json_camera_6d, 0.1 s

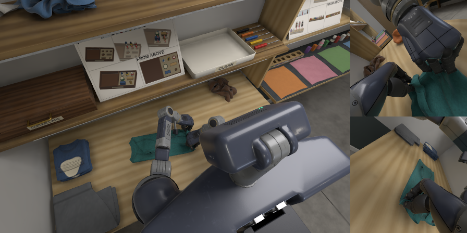R 106 179 1099, 1 55 83, -97 20 -11, 0, tips 15 39 125, 21 54 127, 3 54 125, -13 48 122, -28 49 110. L 76 82 1162, 6 54 84, -97 22 -7, 0, tips 15 -38 126, 21 -54 127, 1 -51 126, -13 -47 122, -27 -49 109. Base. Camera 1063, -1 -55 -84
{"right": {"position": [0.106, 0.179, 1.099], "rotation": [0.227, 0.808, -0.543, -0.974, 0.197, -0.114], "gripper": 0.000, "thumb": [0.015, 0.039, 0.125], "index": [0.021, 0.054, 0.127], "middle": [0.003, 0.054, 0.125], "ring": [-0.013, 0.048, 0.122], "little": [-0.028, 0.049, 0.110]}, "left": {"position": [0.076, 0.082, 1.162], "rotation": [0.225, 0.814, -0.536, -0.973, 0.222, -0.071], "gripper": 0.000, "thumb": [0.015, -0.038, 0.126], "index": [0.021, -0.054, 0.127], "middle": [0.001, -0.051, 0.126], "ring": [-0.013, -0.047, 0.122], "little": [-0.027, -0.049, 0.109]}, "base": [0.000, 0.000, 0.000]}

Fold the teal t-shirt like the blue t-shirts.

{"right": {"position": [0.091, 0.173, 1.084], "rotation": [0.227, 0.807, -0.545, -0.974, 0.197, -0.114], "gripper": 0.000, "thumb": [0.020, 0.080, 0.103], "index": [0.019, 0.029, 0.115], "middle": [0.005, 0.044, 0.120], "ring": [-0.013, 0.048, 0.122], "little": [-0.028, 0.050, 0.110]}, "left": {"position": [0.060, 0.074, 1.147], "rotation": [0.225, 0.815, -0.534, -0.968, 0.250, -0.026], "gripper": 0.000, "thumb": [0.020, -0.080, 0.102], "index": [0.018, -0.027, 0.114], "middle": [0.005, -0.037, 0.119], "ring": [-0.013, -0.048, 0.122], "little": [-0.027, -0.049, 0.109]}, "base": [0.000, 0.000, 0.000]}
